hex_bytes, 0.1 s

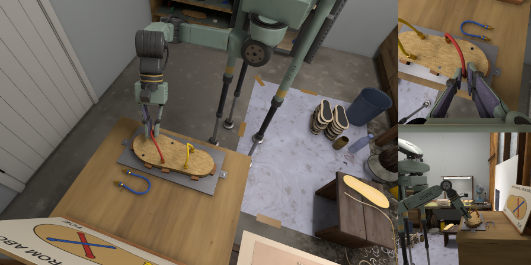R -116 535 369, -3 85 -52, -100 0 5, 10. Camera 1438, 4 82 56, 100 -5 0

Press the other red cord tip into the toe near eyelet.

7F480481C800800800FFF
